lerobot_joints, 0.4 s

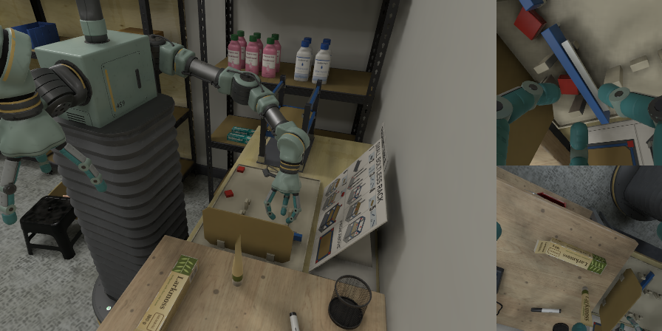R joints 139 82 -105 119 -134 155 64, 308 -439 418, 0 0 -100, 0 100 0, 142, tips 0 -82 147, 71 41 147, -71 41 147. L joints 79 6 -101 47 -97 72 111, 631 3 94, 3 -29 -96, -9 95 -29, 40, tips 0 28 147, 24 -14 146, -24 -14 147. Torso joints 499. Base. Camera 798 -715 781, -31 77 -57, 92 39 3
{"right_j1.pos": 138.7, "right_j2.pos": 82.4, "right_j3.pos": -105.4, "right_j4.pos": 118.5, "right_j5.pos": -133.5, "right_j6.pos": 154.9, "right_j7.pos": 64.4, "right_grip.pos": 100, "right_thumb_x.pos": 0.0, "right_thumb_y.pos": -81.9, "right_thumb_z.pos": 146.7, "right_index_x.pos": 70.7, "right_index_y.pos": 40.8, "right_index_z.pos": 146.7, "right_middle_x.pos": -70.7, "right_middle_y.pos": 40.8, "right_middle_z.pos": 146.7, "left_j1.pos": 79.2, "left_j2.pos": 6.5, "left_j3.pos": -101.0, "left_j4.pos": 46.8, "left_j5.pos": -96.6, "left_j6.pos": 72.3, "left_j7.pos": 111.4, "left_grip.pos": 28, "left_thumb_x.pos": 0.0, "left_thumb_y.pos": 28.1, "left_thumb_z.pos": 146.9, "left_index_x.pos": 24.5, "left_index_y.pos": -13.9, "left_index_z.pos": 146.4, "left_middle_x.pos": -24.1, "left_middle_y.pos": -14.0, "left_middle_z.pos": 146.8, "t1.pos": 499.3, "forward.pos": 0.0, "left.pos": 0.0, "turn_left.pos": 0.0}

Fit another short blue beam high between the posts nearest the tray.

{"right_j1.pos": 138.7, "right_j2.pos": 82.4, "right_j3.pos": -105.5, "right_j4.pos": 118.5, "right_j5.pos": -133.6, "right_j6.pos": 154.8, "right_j7.pos": 64.3, "right_grip.pos": 100, "right_thumb_x.pos": 0.0, "right_thumb_y.pos": -81.8, "right_thumb_z.pos": 146.7, "right_index_x.pos": 70.7, "right_index_y.pos": 40.8, "right_index_z.pos": 146.8, "right_middle_x.pos": -70.7, "right_middle_y.pos": 40.8, "right_middle_z.pos": 146.8, "left_j1.pos": 77.6, "left_j2.pos": 4.6, "left_j3.pos": -100.9, "left_j4.pos": 43.4, "left_j5.pos": -96.5, "left_j6.pos": 71.6, "left_j7.pos": 110.2, "left_grip.pos": 28, "left_thumb_x.pos": 0.0, "left_thumb_y.pos": 28.4, "left_thumb_z.pos": 147.0, "left_index_x.pos": 24.8, "left_index_y.pos": -14.0, "left_index_z.pos": 146.5, "left_middle_x.pos": -24.4, "left_middle_y.pos": -14.1, "left_middle_z.pos": 146.9, "t1.pos": 499.3, "forward.pos": 0.1, "left.pos": 0.1, "turn_left.pos": 0.0}
